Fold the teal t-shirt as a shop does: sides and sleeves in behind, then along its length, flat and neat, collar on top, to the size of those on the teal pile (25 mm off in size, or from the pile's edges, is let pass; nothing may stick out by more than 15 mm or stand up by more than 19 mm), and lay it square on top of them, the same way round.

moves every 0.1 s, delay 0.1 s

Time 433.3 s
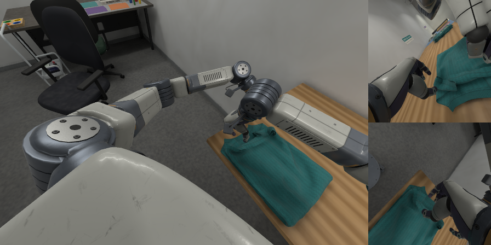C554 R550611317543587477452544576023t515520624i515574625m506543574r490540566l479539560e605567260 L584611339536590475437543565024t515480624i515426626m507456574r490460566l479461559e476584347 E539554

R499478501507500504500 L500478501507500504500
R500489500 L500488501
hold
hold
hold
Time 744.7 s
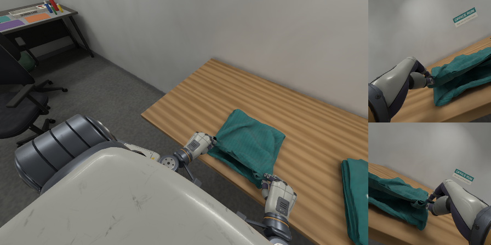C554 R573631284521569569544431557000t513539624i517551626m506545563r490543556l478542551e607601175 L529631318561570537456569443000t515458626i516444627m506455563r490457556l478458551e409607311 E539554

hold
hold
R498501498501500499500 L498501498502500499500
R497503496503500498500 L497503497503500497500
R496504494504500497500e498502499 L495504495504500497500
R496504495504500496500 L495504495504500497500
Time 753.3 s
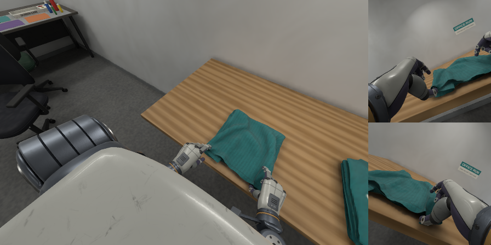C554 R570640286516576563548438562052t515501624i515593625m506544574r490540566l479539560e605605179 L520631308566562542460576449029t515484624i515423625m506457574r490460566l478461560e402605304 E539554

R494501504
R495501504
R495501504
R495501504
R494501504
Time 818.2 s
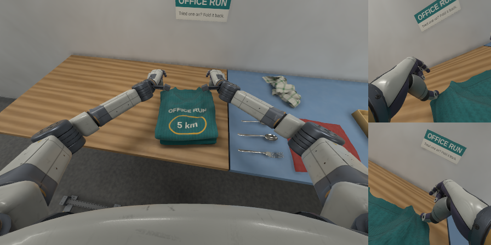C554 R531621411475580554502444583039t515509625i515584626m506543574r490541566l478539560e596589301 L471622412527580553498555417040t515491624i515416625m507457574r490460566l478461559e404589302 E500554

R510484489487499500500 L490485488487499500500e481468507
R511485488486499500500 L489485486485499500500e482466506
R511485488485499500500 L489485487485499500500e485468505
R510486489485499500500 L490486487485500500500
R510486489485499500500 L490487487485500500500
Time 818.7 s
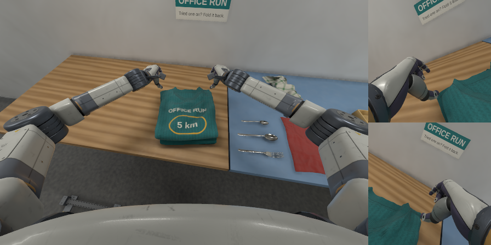C553 R536614405475590535501464593039t515509625i515584626m506543574r490541566l478539560e603574303 L466615406526590534500536407040t515491624i515416625m507457574r490460566l478461559e396575305 E500554

R509487489486499500500e508474503 L490486488486499500500
R507490493491499500500 L494491492491499500500
R503496497 L498496496496500500500
R501500500499500500500
hold
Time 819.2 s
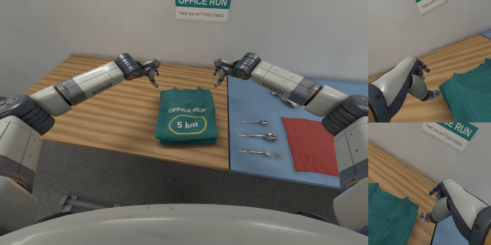C553 R539610401474594520500479598039t515509625i515584626m506543574r490541566l478539560e606567304 L463610401526594520500521402040t515491624i515416625m507457574r490460566l478461559e394569305 E500554

hold
hold
L500500500
R499500500
hold
hold
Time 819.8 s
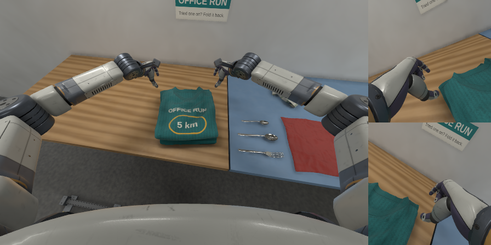C554 R539610401474594520500479598039t515509625i515584626m506543574r490541566l478539560e605567304 L463610401526594520500521402040t515491624i515416625m507457574r490460566l478461559e394569305 E500554

hold
L498507500498500500500t500494500i500506500
L496513500496500500500t500488500i500512500
L494517501494500500500i500512500
L493517501494500500500t500490500i500511500
L494518500494500500500t500492500i500505500
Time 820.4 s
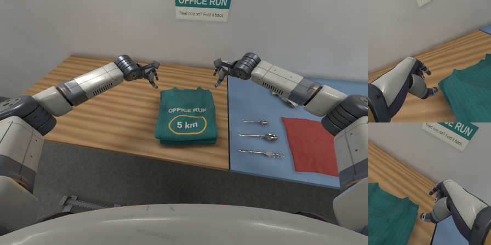C554 R539610401474594520500479598039t515509625i515584626m506543574r490541566l478539560e605567304 L461616401526596513500514401022t515479625i515429625m507457574r490460566l478461559e395570306 E500554

L494517500495500500500t500498500i500504500
L495516501495500500500i500501500
L495517500495500500500t500496499i501507499m500500499r500500499
L497518500495500500500t500499500i500501500m499500500r500499500e505501503
L497518500496500501500t501493499i501506499m500500499r500500499
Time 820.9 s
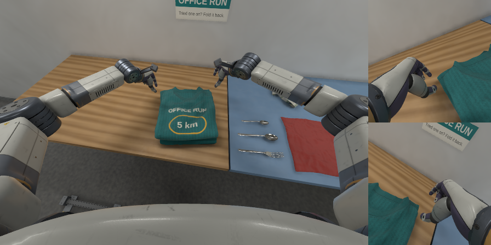C553 R539610401474594520500479598039t515509625i515584626m506543574r490541566l478539560e605567304 L459625401526596505500505400013t515474624i516435625m506457574r490460566l478461559e397572306 E500554

L499516501t500500501i500498500m500500501r500500501
L500516500498500500500t500501500
L501516500498500500500t499502500i499497501
L502515500497500500500
L503512500
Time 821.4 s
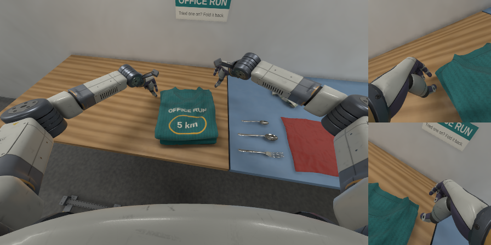C553 R539610401474594520500479598039t515509625i515584626m506543574r490541566l478539560e605567304 L459633401526597500500501400014t515474624i515433626m507457575r490460566l478461559e400574307 E500554

L504509500
L505505500
L505502500
L505500500
L504500500
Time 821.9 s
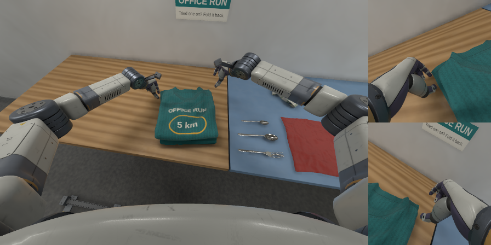C553 R539610401474594520500479598039t515509625i515584626m506543574r490541566l478539560e605567304 L461635401526597500500500400014t515474624i515433626m507457575r490460566l478461559e402576308 E500554

L505500500
L505500500
L505500500
L505500500
L505500500
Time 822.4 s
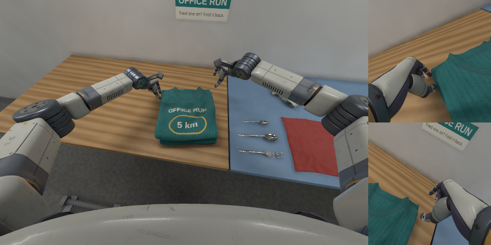C553 R539610401474594520500479598039t515509625i515584626m506543574r490541566l478539560e605567304 L463635401526597500500500400014t515474624i515433626m507457575r490460566l478461559e403576309 E500554

L505500500
L504500500
L504500500
hold
hold
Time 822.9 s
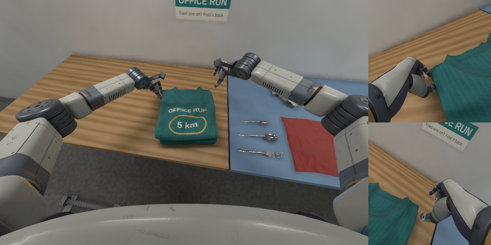C553 R539610401474594520500479598039t515509625i515584626m506543574r490541566l478539560e605567304 L465635401526597500500500400014t515473624i515433626m507457575r490460566l478461559e405576309 E500554

L497500500
L494500500
L491499500
L491499500
L491499500
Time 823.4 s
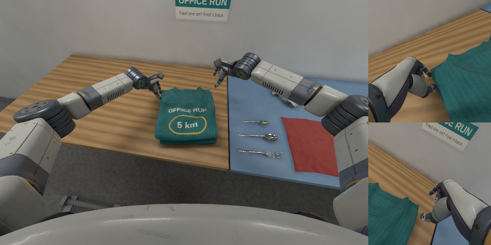C553 R539610401474594520500479598039t515509625i515584626m506543574r490541566l478539560e605567304 L463635401526597500500500400014t515474624i515433626m507457575r490460566l478461559e403576308 E500554

L492499500
L494493500501500500500
L496488499503500500500e491493497
L497484498504500500500
L498484497503500500500
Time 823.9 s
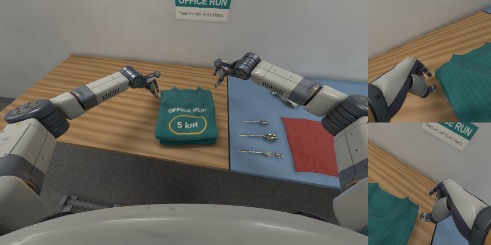C553 R539610401474594520500479598039t515509625i515584626m506543574r490541566l478539560e605567304 L460631400526597503500503400014t515473624i515433626m507457575r490460566l478461559e399574307 E500554

L497483498503500500500
L498483498504500500500
L500481496505500500500
L502479494506500500500
L503477493506500500500
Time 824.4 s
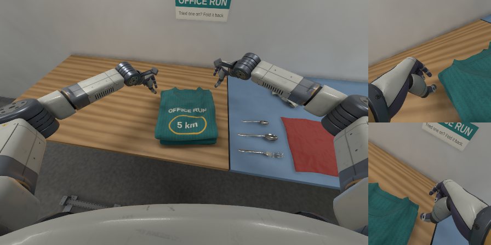C554 R539610401474594520500479598039t515509625i515584626m506543574r490541566l478539560e605567304 L459622399526596510500511401014t515474624i515433626m507457575r490460566l478461559e394572305 E500554

L503478493506500500500
L504478493506500500500
L503479494506500500500e491494495
L502486496504500500500e494494497
hold
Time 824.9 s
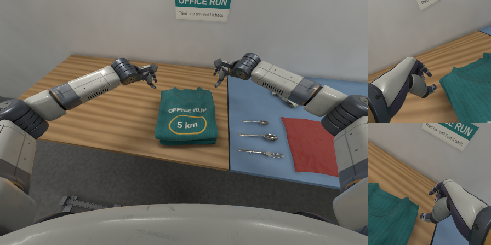C553 R539610401474594520500479598039t515509625i515584626m506543574r490541566l478539560e605567304 L461612396526595520500520402014t515473624i515433626m507457575r490460566l478461559e390569302 E500554

hold
hold
hold
hold
R500500493t500506500i500495500 L501500494t500506500i500495499
R500500486t500502500i500498500 L501500488t500507500i500493499
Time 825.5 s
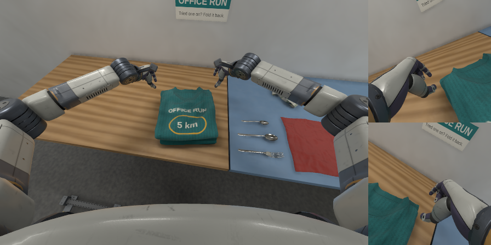C554 R539610400474594520500479598038t515510625i515583626m506543574r490541566l478539560e606567303 L461612395526595520500520402015t515475624i515432625m507457575r490460566l478461559e390569302 E500554

R500500480499500500500t501510499i501491499m500500498r500500499l500500498 L501500482i500494500
R500500477t500503500i500495500m500501500r500500501l501500500 L501499479
R500501474t500503500i500495500m500500501 L501500476
R500501471i500499500m500500501r500500501l500500501 L501500473499500500500
R500501468499500500500t501510499i501490499m500500499r500500498l500500499 L501500471
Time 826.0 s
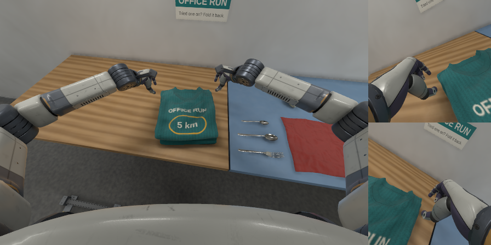C554 R539610389474595520500480598028t515516625i515575625m506544574r490540566l479539560e612569297 L461612385526595520500520402024t515480624i515426625m507457575r490460566l478461559e385570297 E500554

R500501466t501503500i500499500m500500499r500499500l500499500 L502500469
R500501464t500507499i500494499r500500499l500500499e516498484 L502501467e487498487
R500500463499500500500t499498500i499504500m500500501r500500501l500500501e516496483 L502500467499500500500
R500501463 L501500467
R500501464 L502500467
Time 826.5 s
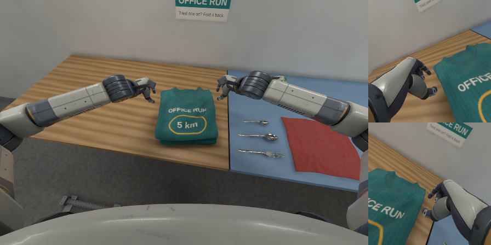C553 R539611371474595519500481598022t515521624i515573625m506544574r490540566l479539560e620568289 L462612368526595519500520402024t515480624i515426625m507457575r490460566l478461559e379570291 E500554

R500501465t500498500 L502501467499500500500
R500501465499500500500 L502500468
R500501467 L501500470499501500500
R500501469 L501500471
R500501472499499500500 L501500474499500500500
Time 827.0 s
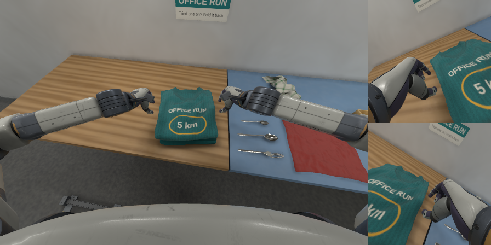C553 R539611354474595518501481598025t515519624i515574625m506544574r490540566l479539560e625569281 L463612353526595518500519402024t515480624i515426625m507457575r490460566l478461559e374571284 E500554

R500501475e507494490 L502500477
R500501479499500500500e506495492 L501501481499500500500
R500501483 L501500485
R500500490499500500500 L500500491
hold
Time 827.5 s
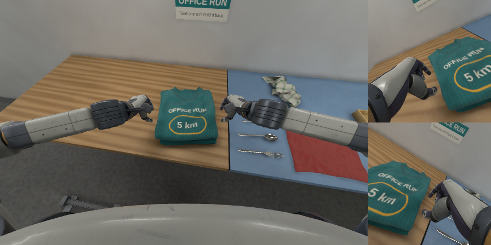C553 R539611344474595517500482598025t515519624i515574625m506544574r490540566l479539560e628567277 L463612344526595517500518402024t515480624i515426625m507457575r490460566l478461559e372571281 E500554

hold
hold
hold
hold
R493503504498500500500t500505500i500496500
R485507509495500500500
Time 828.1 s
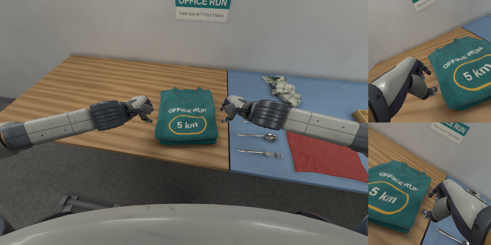C553 R539611344474595517500483599024t515519624i515574625m506544574r490540566l479539560e627568278 L463612344526595517500518402024t515480624i515426625m507457575r490460566l478461559e372571281 E500554

R481509512494500500500
R480508511494500500500t500504500i500496500
R482508510494500500500
R483509509495500500500t500503500i500496500
R486511508495500500500t500504499i500496499r500500499l500500499
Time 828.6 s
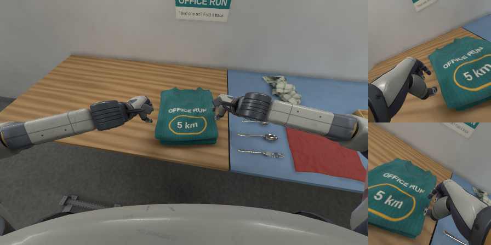C553 R530616349474596507500493600015t515526624i515568625m506544574r490540566l479539560e619571289 L463612344526595517500518402024t515480624i515426625m507457575r490460566l478461559e372571281 E500554

R488513506496500500500t500501500i500498500r499500500
R490514505496500500500t501506499i501494499m500500499r500500499
R491514504497500500500t500498501i500502501m500499500r500500501l501500500
R494514503498500500500t500506499i500495499m500500499r500500499l501500499
R496514501t500497501i499503501m500500501r500500501l500500501
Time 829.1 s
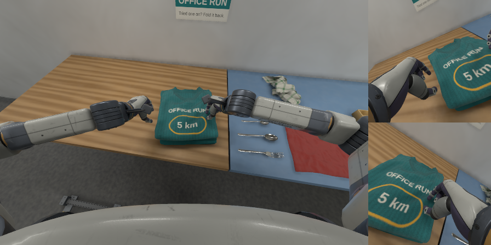C553 R524622351474597500500500600010t515529624i516565625m506543574r490540566l479539559e614575293 L463612344526595517500518402024t515480624i515426625m507457575r490460566l478461559e372571281 E500554

R499511500
R500508500l500500501
R500506500i500501500e500499501
R500506500
R500505501 L500500500
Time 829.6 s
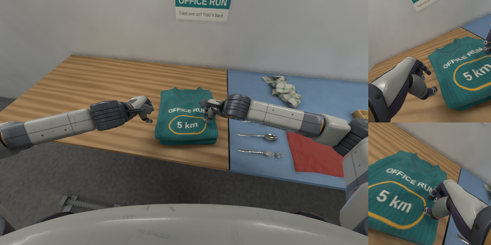C553 R524627351474597500500500600012t515528625i515566626m506543575r490540566l479539560e613576293 L463612344526595517500518402024t515480624i515426625m507457575r490460566l478461559e372571281 E500554

R500506500
R500506500
R500506500
R500506500
R500506500
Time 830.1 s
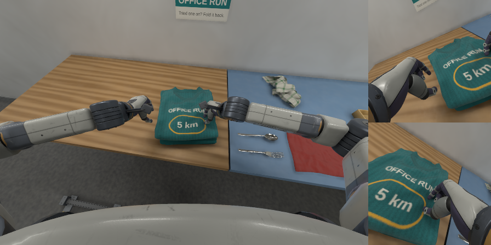C553 R524629351474597500500500600012t515527625i515566625m506543575r490540566l479539560e613577293 L463611344526595517500518402024t515480624i515426625m507457575r490460566l478461559e372571281 E500554

hold
R500502500i499500500
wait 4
Rt499499500
R500499500
R500496500
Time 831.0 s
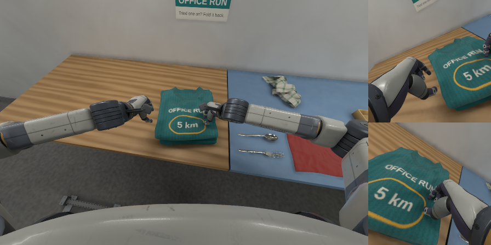C553 R524631351474597500500500600013t515527624i515566625m506543575r490540566l479539560e613578293 L463611344526595517500518402024t515480624i515426625m507457575r490460566l478461559e372571281 E500554

R500491500
R500488500
R500487500t501500500
R500488500
R500488500
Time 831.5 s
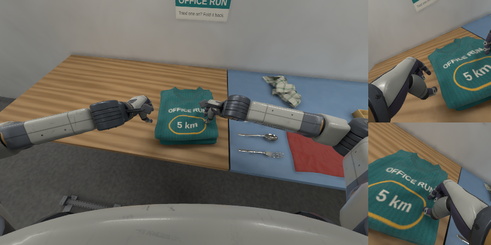C553 R524627351474597500500500600013t515527624i515566625m506543575r490540566l479539560e613576293 L463611344526595517500518402024t515480624i515426625m507457575r490460566l478461559e372571281 E500554

R500488500
R501487499
R508485496503500500500
R515483492506500500500
R519482490507500500500
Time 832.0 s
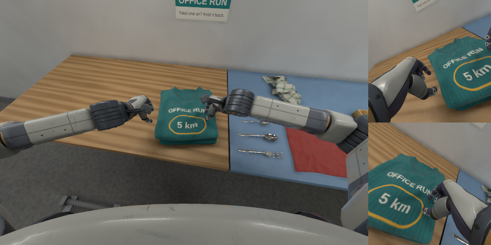C554 R525620351474597501500499600013t515527625i515566625m506543575r490540566l479539560e615574293 L463612344526595517500518402024t515480624i515426625m507457575r490460566l478461559e372571281 E500554

R519483489507500500500
R517487491506500500500
R514492492504500500500e514491484
R513496493503500500500e511492486
R512496494503500500500
